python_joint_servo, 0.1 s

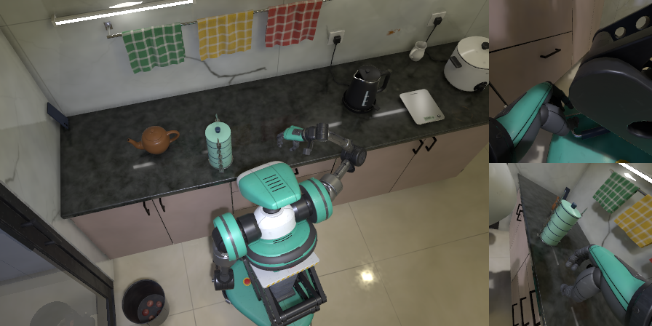R joints 102 66 -15 130 110 -100 30, 370 -186 1058, 13 11 -99, 77 62 17, 36, tips 15 21 124, 24 72 125, 6 72 125, -10 40 66, -21 39 59. L joints 0 13 -13 67 79 -60 -81, 193 74 297, -46 -41 -79, -56 82 -10, 9, tips 15 -30 124, 15 -64 125, 6 -43 74, -9 -40 66, -22 -40 60. Torso joints 77. Base. Camera -447 374 2518, 48 -21 -85, -41 -91 -1
right.servo_j([1.787, 1.152, -0.259, 2.274, 1.925, -1.749, 0.531])
right.gripper.move(0.036)
right.move_thumb(0.015, 0.021, 0.124)
right.move_index(0.024, 0.072, 0.125)
right.move_middle(0.006, 0.072, 0.125)
right.move_ring(-0.010, 0.040, 0.066)
right.move_little(-0.021, 0.039, 0.059)
left.servo_j([-0.007, 0.220, -0.233, 1.178, 1.382, -1.048, -1.419])
left.gripper.move(0.009)
left.move_thumb(0.015, -0.030, 0.124)
left.move_index(0.015, -0.064, 0.125)
left.move_middle(0.006, -0.043, 0.074)
left.move_ring(-0.009, -0.040, 0.066)
left.move_little(-0.022, -0.040, 0.060)
torso.move(0.077)
base.move(0.000, 0.000, 0.000)

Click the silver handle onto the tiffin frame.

right.gripper.move(0.037)
left.servo_j([-0.001, 0.209, -0.235, 1.154, 1.382, -1.040, -1.435])
left.gripper.move(0.010)
left.move_thumb(0.015, -0.029, 0.124)
left.move_index(0.015, -0.064, 0.126)
left.move_middle(0.006, -0.043, 0.073)
left.move_ring(-0.010, -0.041, 0.066)
left.move_little(-0.021, -0.040, 0.060)
